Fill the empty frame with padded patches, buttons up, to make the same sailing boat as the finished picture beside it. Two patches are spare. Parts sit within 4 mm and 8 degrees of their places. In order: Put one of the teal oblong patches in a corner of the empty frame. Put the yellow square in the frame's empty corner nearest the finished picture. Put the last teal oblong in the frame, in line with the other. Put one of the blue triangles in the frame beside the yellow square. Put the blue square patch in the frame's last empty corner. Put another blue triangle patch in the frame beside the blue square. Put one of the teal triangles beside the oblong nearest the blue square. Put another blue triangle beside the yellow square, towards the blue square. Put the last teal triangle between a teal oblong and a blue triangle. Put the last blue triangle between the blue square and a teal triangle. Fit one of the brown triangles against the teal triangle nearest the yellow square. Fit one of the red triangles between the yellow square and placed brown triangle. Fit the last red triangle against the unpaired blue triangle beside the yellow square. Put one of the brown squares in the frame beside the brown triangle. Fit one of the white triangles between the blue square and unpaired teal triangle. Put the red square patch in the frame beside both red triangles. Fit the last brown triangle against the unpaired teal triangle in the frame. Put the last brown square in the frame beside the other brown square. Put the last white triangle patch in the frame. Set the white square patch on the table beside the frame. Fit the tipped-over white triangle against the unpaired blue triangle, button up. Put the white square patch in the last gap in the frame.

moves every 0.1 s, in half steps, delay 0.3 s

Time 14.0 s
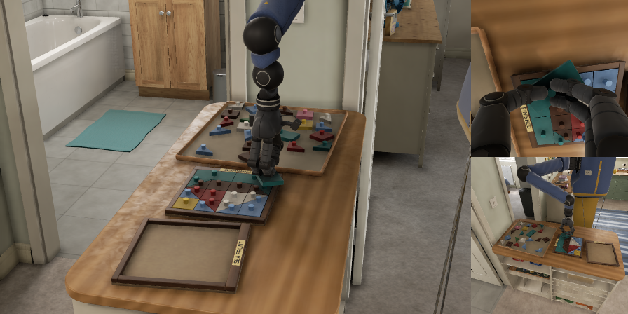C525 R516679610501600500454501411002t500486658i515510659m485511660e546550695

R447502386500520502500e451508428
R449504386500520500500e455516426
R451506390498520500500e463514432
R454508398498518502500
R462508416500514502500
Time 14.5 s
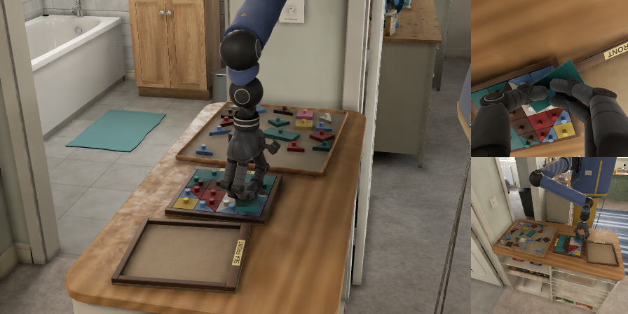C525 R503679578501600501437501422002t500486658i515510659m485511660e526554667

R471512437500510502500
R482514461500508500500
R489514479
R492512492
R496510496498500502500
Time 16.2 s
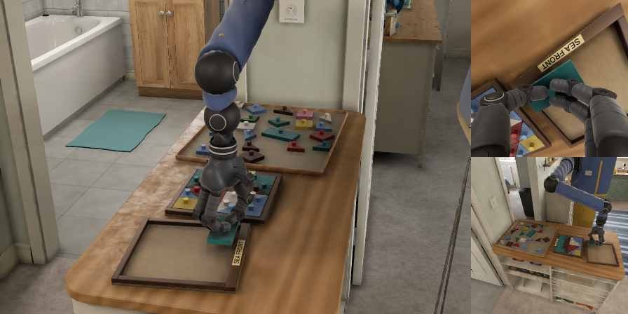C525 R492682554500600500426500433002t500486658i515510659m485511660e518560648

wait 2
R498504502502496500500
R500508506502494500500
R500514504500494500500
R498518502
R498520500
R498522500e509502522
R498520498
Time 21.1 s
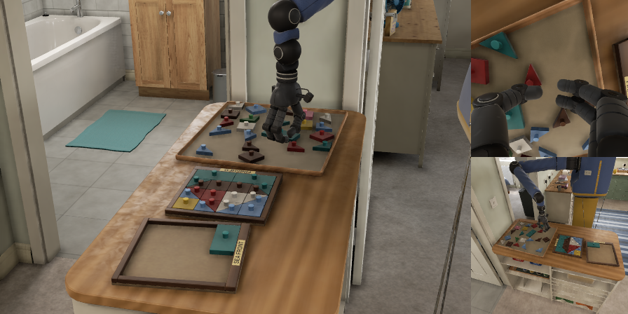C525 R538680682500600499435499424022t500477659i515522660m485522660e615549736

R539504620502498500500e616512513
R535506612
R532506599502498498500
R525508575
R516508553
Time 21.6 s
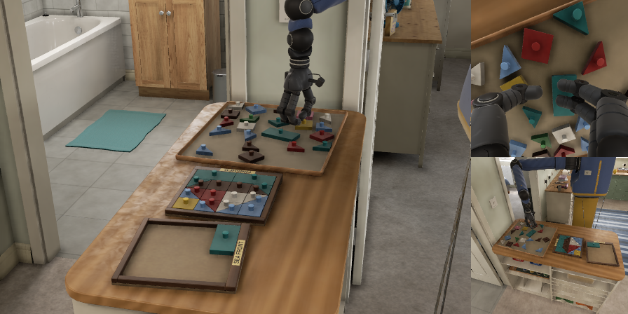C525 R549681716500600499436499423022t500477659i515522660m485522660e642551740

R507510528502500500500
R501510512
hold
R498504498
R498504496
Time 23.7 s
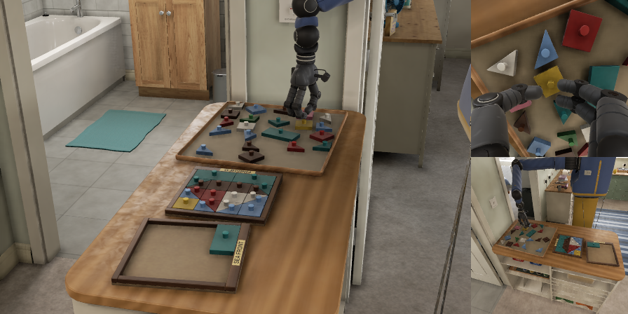C525 R554683729500600500437500422022t500477659i515522660m485522660e649552740

R496528496t500503500i500495500m500495500
R496524498t500503500i500495500m500495500
R498516498t500504500i500495500m500495500
R498508498t500504500i500495500m500495500
Rt500499500i500499500m500495500
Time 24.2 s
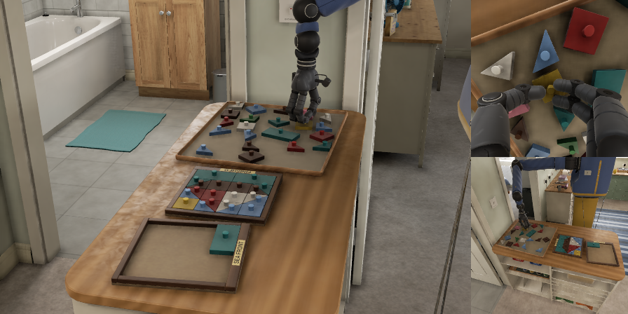C525 R555688729500600500438500422008t500483659i515514660m485514660e647553740

Rt500500499m500500499
Rt500501499i500499499m500500499
Rt500502499
Ri500498499m500499499
Rt500502499
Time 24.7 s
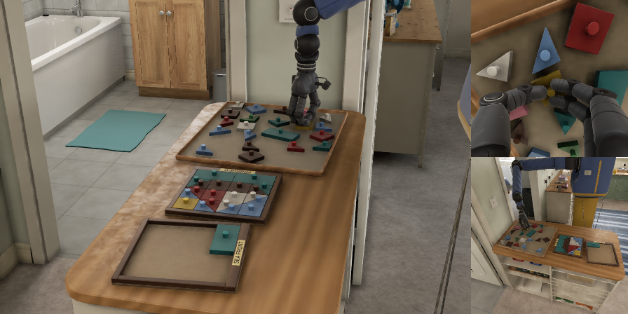C525 R555690729500600500438500422003t500485658i515511660m485510660e647553740

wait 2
R498492496
R498482496
R496472494
R492466490
R483466473
R470472455
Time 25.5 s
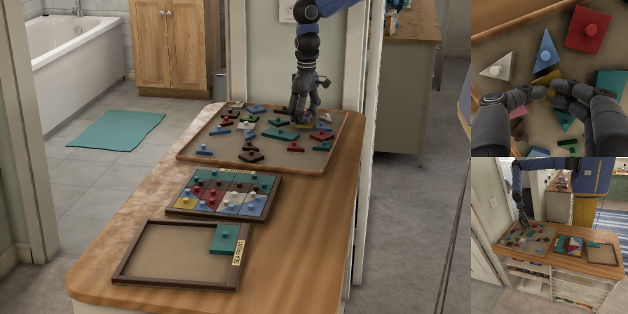C525 R555687729500600500438500422002t500486658i515510660m485510659e649553740

R453482428e464490500
R438490407e438490499
R427496391e424492493
R425502385e416498488
R423502381e411496484
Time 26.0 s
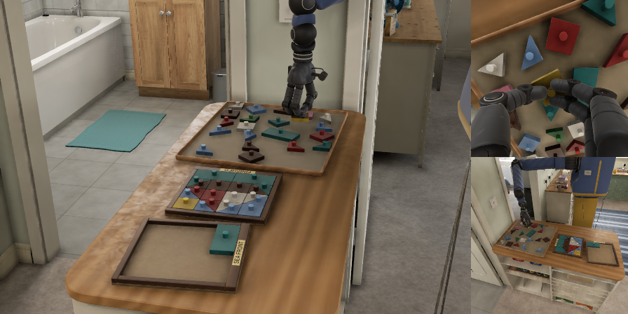C525 R547679717500600500438500422002t500486658i515510660m485510659e637550740

R423502381e409498478
R425502379498502500500e407500472
R427502379e413504470
R425500379e411502464
R425500381
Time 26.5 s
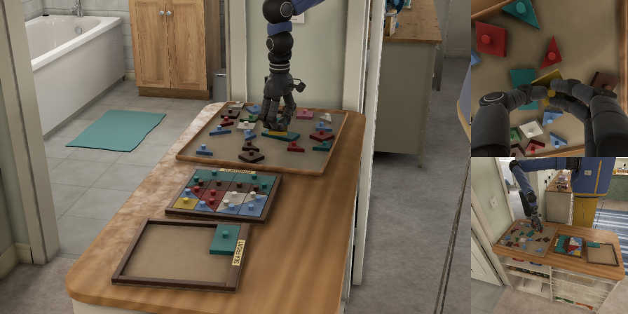C525 R527679686500600501437501422002t500486658i515510660m485510659e604548733

R423500381
R423502381e418510452
R425504381e420508444
R423502383e424506443
R423504383e427508439
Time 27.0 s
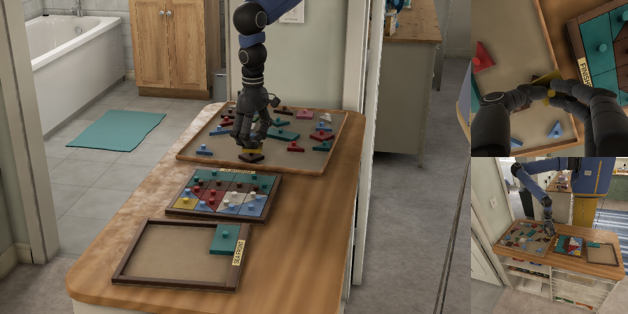C525 R507678653500600500437501423002t500486658i515510660m485510659e571549716

R423502383e429508435
R425504381500500500500e431512431
R423502381
R423504383
R423500383e445506422
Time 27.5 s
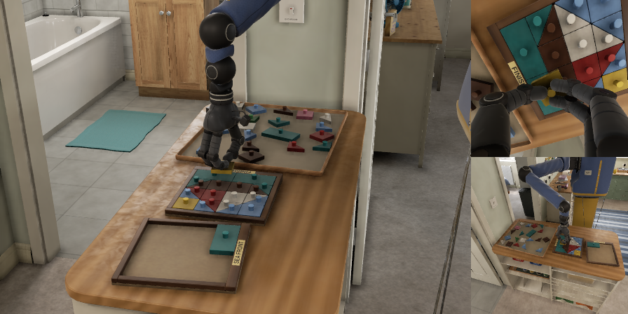C525 R486678621501600500437501423002t500486658i515510660m485510659e543550691

R425504383e450506418
R425506385e454510416
R431508393e463508422
R440510407e471506433
R451510430
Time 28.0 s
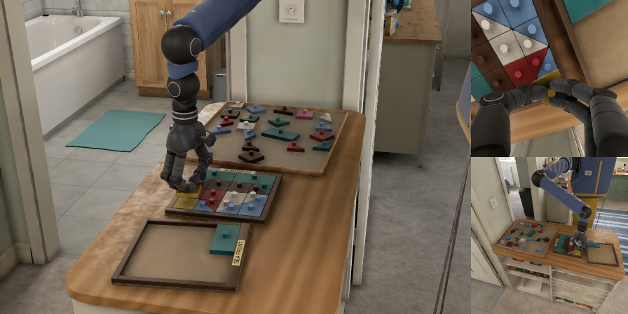C525 R466678589501600500437501423002t500486658i515510660m485510659e523553660

R464514450
R479516471
R489514485
R494512496
hold
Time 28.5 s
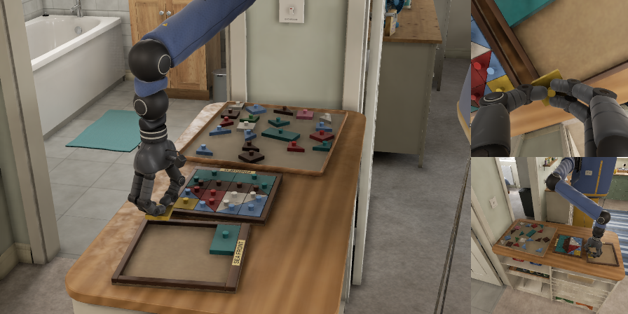C525 R453680568501600500437501423002t500486658i515510660m485510659e515556641

R498506498
hold
hold
hold
hold
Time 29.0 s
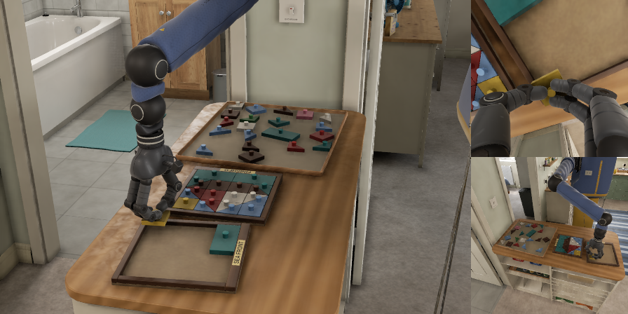C525 R452682567500600500437500423002t500486658i515510660m485510659e515557640

hold
R498506500
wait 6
R498512500
R498520500
R498528498
R496528498
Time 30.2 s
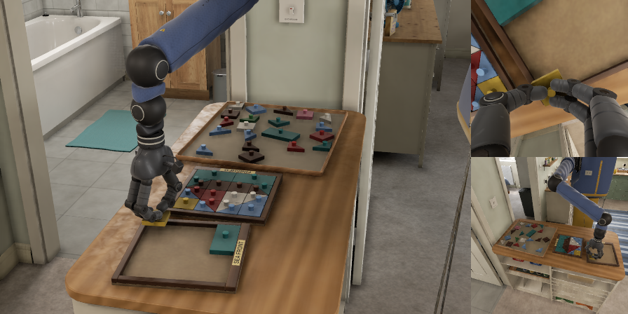C525 R452683568500600500437500423002t500486658i515510660m485510659e515558641

R496524500
R496520500
R496516502
R496512502
R496508502
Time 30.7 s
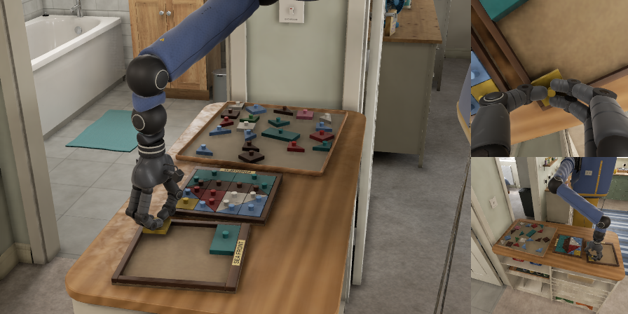C525 R452688568500600500437500423002t500486658i515510660m485510659e515562640

hold
R498506500
Rm500499500
hold
hold
R496508498t500501500i500499500m500500499
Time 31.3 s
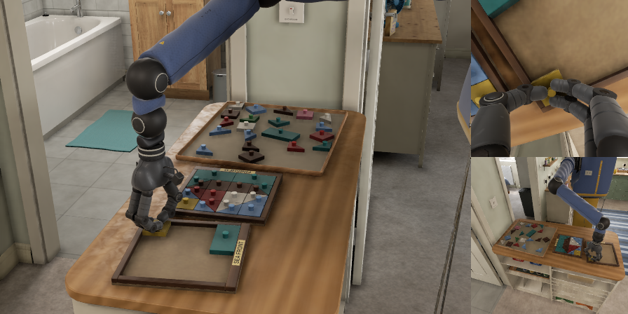C525 R452689568500600500437500423002t500486658i515511660m485510659e515562640

R496510498t500497500i500504500m500505500
Rt500492501i500509500m500509500
R498506500t500491502i500510501m500510501
R498498498t500492502i500510501m500509501
R498488498t500494502i500507501m500507501
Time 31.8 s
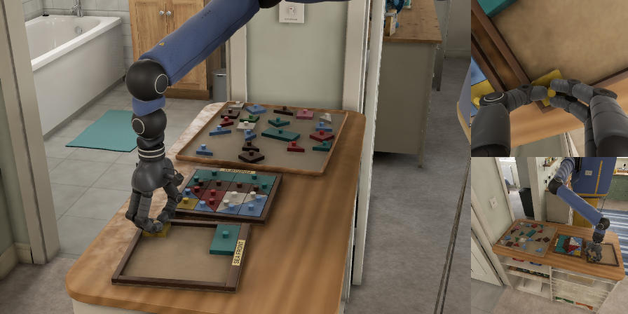C525 R452690568500600500437500423003t500485658i515511659m485511659e515563640

R498478500t500498500i500502500m500502500
R502470506t500501499e510468540
R509472520
R520476537i500499500m500499500
R535486564
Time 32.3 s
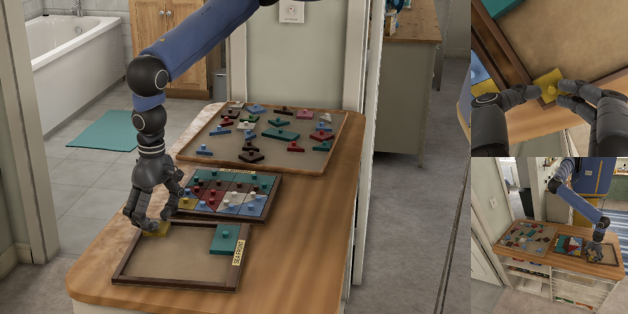C525 R452686569500600500437500423025t500475659i515523660m485523660e516559642

R546492586
R556500601e558482629
R560502605e566482629
R561504607e578486632
R561504609e581490626
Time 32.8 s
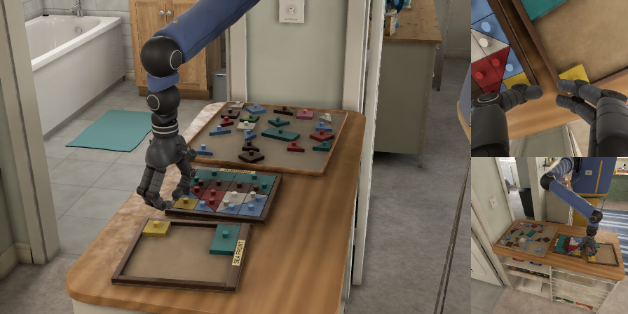C525 R460680583500600500437500423023t500477659i515522660m485522660e521555657

R563504609e587492622
R563504609e593494618
R561502609e597490612
R561504609e603492609
R561504609e610496605
